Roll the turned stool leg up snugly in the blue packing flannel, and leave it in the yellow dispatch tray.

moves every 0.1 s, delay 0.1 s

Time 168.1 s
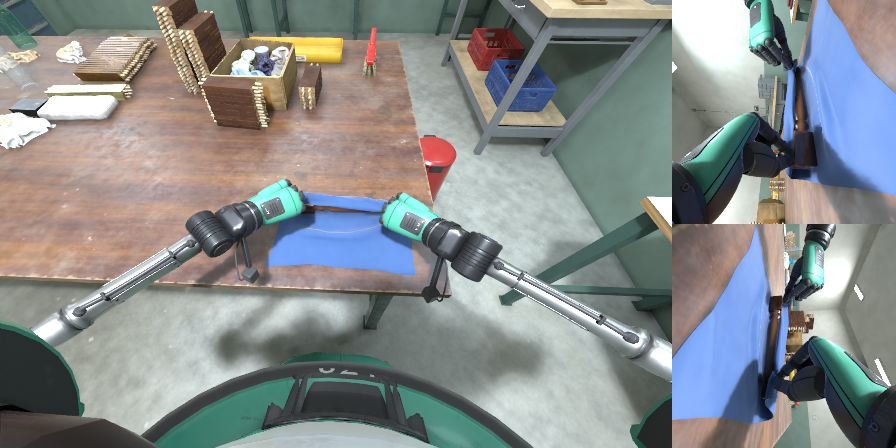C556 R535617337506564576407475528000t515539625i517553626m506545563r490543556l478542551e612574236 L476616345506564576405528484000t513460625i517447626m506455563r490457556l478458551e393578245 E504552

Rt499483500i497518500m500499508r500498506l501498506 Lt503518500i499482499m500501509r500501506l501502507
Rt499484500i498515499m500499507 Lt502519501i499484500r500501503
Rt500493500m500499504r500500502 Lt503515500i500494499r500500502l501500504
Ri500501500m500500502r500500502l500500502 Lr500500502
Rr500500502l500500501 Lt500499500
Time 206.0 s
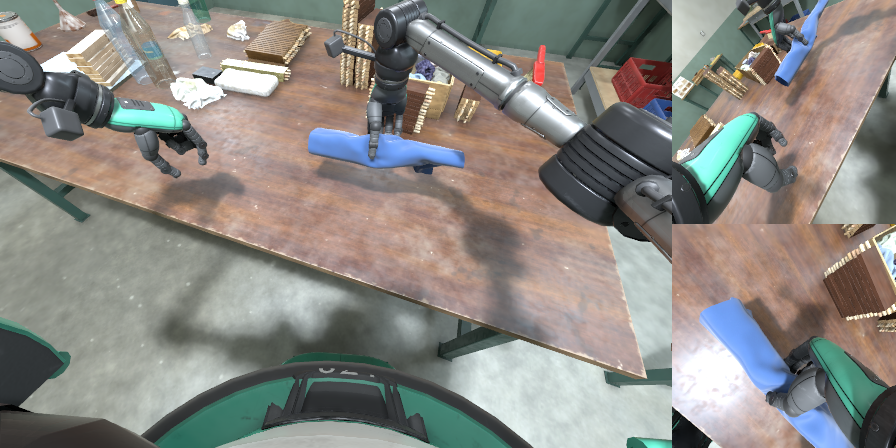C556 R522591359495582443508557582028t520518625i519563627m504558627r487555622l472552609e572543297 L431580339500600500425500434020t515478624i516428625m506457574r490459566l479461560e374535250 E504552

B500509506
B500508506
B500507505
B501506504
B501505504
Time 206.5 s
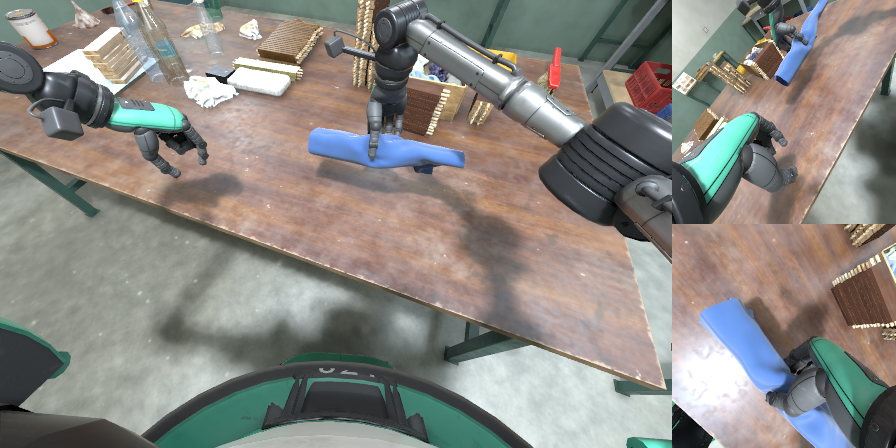C556 R522591359495582443508557582028t520518625i519563627m504558627r487555622l472552609e572543297 L431580339500600500425500434020t515478624i516428625m506457574r490459566l479461560e375535250 E504552

B500504503
B500503502
hold
hold
B500501501
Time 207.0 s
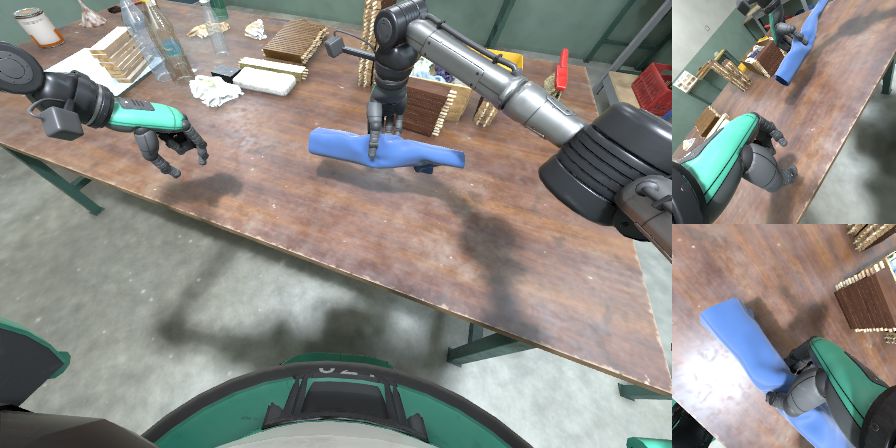C556 R522591359495582443508557582028t520518625i519563627m504558627r487555622l472552609e572543297 L431580339500600500425500434020t515478624i516428625m506457574r490459566l479461560e375535250 E504552

B500502502
B500504502
B500505503
B500506504
B500507505
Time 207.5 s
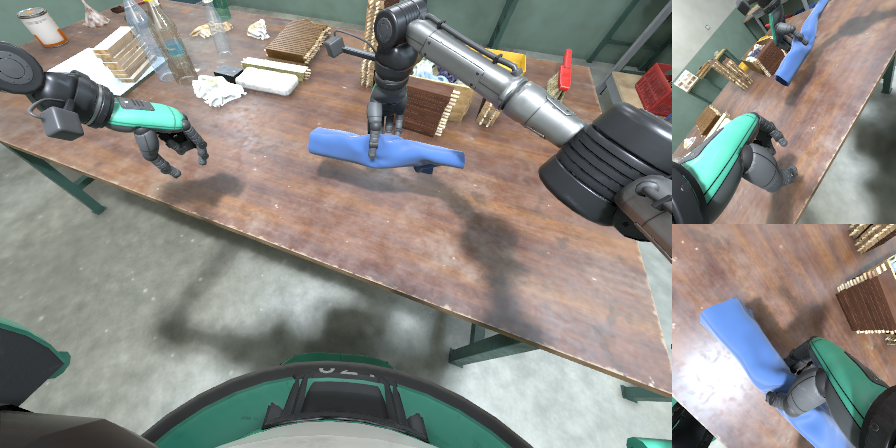C556 R522591359494582443508557582028t520518625i519563627m504558627r487555622l472552609e572543296 L431580339500600500425500434020t515478624i516428625m506457574r490459566l479461560e374535250 E504552

B501508506
B501508506
B500509506
B500510507
B501510508
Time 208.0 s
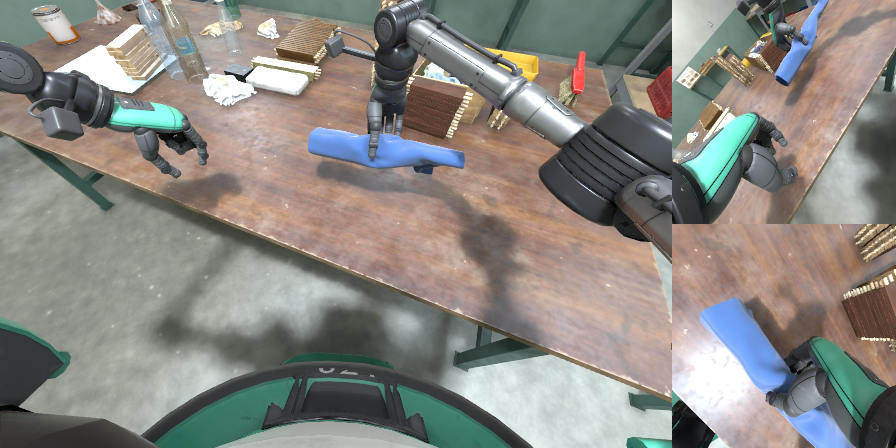C556 R522591359494582443508557582028t520518625i519563627m504558627r487555622l472552609e572543296 L431580339500600500425500434020t515478624i516428625m506457574r490459566l479461560e374535250 E504552

B501510508
B500511507
B500511507
B501510508
B501510508
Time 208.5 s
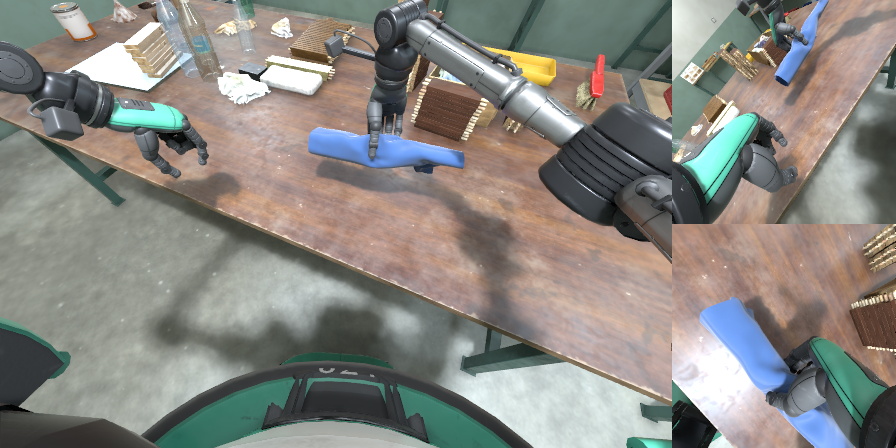C556 R522591359494582443508557582028t520518625i519563627m504558627r487555622l472552609e572543296 L431580339500600500425500434020t515478624i516428625m506457574r490459566l479461560e374535250 E504552

B500510507
B500509506
B501508506
B501507505
B500506504
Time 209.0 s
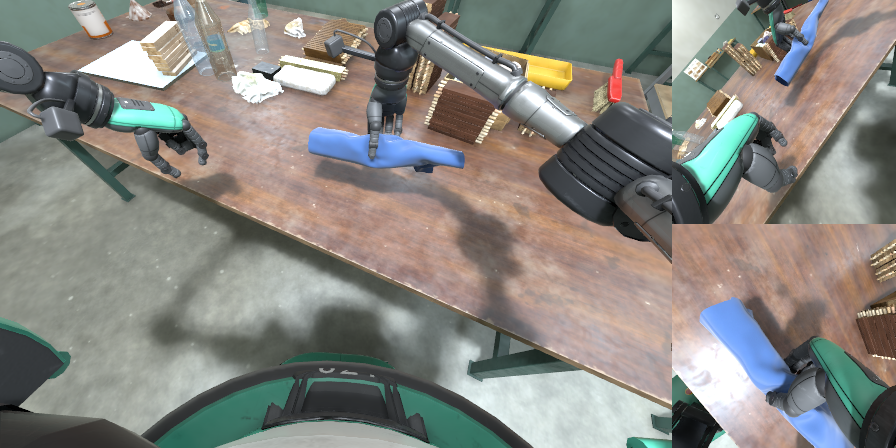C556 R522591359495582443508557582028t520518625i519563627m504558627r487555622l472552609e572543297 L431580339500600500425500434020t515478624i516428625m506457574r490459566l479461560e374535250 E504552

B500505504
B500504503
B500503502
hold
hold
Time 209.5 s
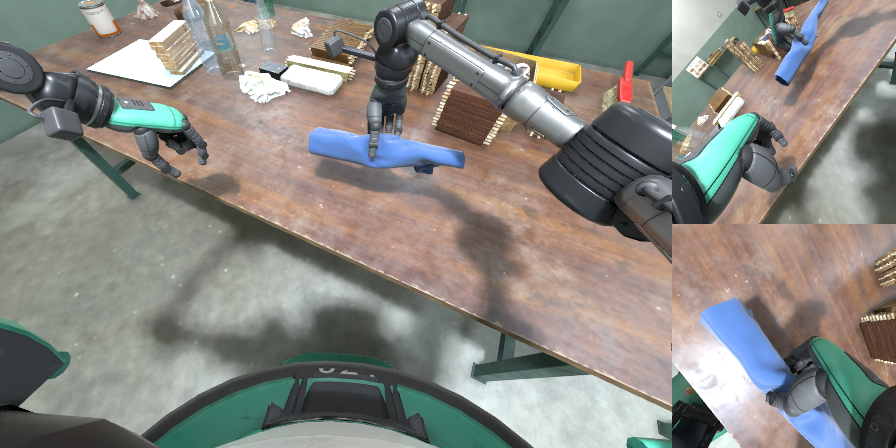C556 R522591359495582443508557582028t520518625i519563627m504558627r487555622l472552609e572543296 L431580339500600500425500434020t515478624i516428625m506457574r490459566l479461560e374535250 E504552

B500501501
B500503502
B501504502
B501504503
B500506504
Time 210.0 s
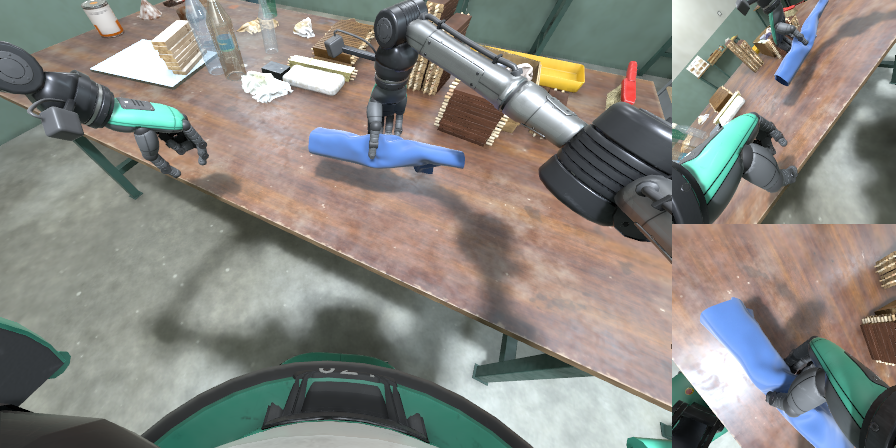C556 R522591359494582443508557582028t520518625i519563627m504558627r487555622l472552609e572543297 L431580339500600500425500434020t515478624i516428625m506457574r490459566l479461560e374535250 E504552

B500507505
B500508505
B500508506
B501509507
B501510508
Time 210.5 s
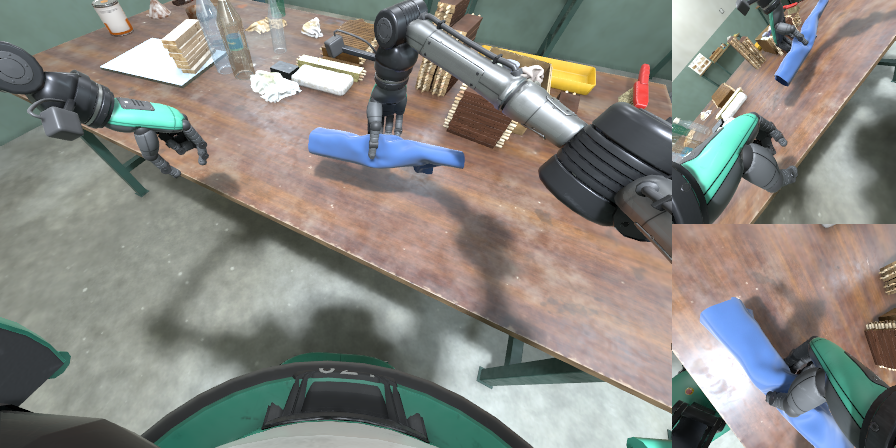C556 R522591359494582443508557582028t520518625i519563627m504558627r487555622l472552609e572543296 L431580339500600500425500434020t515478624i516428625m506457574r490459566l479461560e374535250 E504552

B501511507
B500510507
B500510508
B500511508
B501511507
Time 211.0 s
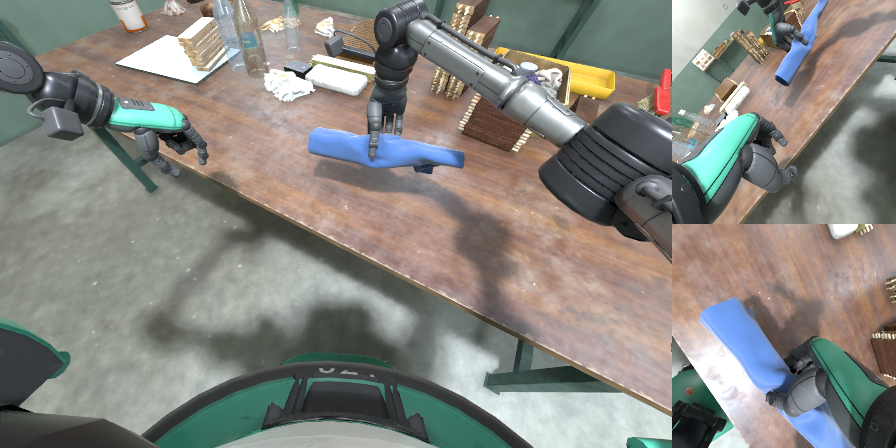C556 R522591359495582443508557582028t520518625i519563627m504558627r487555622l472552609e572543296 L431580339500600500425500434020t515478624i516428625m506457574r490459566l479461560e374535250 E504552

B501510507
B501509507
B500509506
B500508506
B500507505
